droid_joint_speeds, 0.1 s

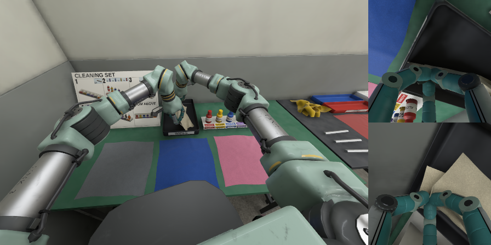R joints 88 21 -85 54 -130 79 27, 763 -183 84, 49 5 -87, -85 25 -46, 0, tips 0 -9 144, 4 5 142, -6 4 142. L joints 86 -4 -77 63 -130 105 79, 561 -132 83, 5 -23 -97, 69 71 -13, 0, tips 0 7 145, 7 0 143, -7 -6 145. Torso joints 266. Base. Head -17 43. Camera 107 -26 506, 69 -22 -69, -30 -96 0

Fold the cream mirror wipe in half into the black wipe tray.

[0.28, 0.16, -0.02, 0.14, 0.10, 0.27, -0.16, 0.89, 0.000, 0.000, 0.000, 0.000, 0.000, 0.000, 0.000, 0.000, 0.000, 0.26, -0.08, 0.09, 0.10, 0.02, 0.10, 0.20, 1.00, 0.000, 0.000, 0.000, 0.000, 0.000, 0.000, 0.000, 0.000, 0.000, 0.000, 0.000, 0.000, 0.00, 0.00, 0.00]
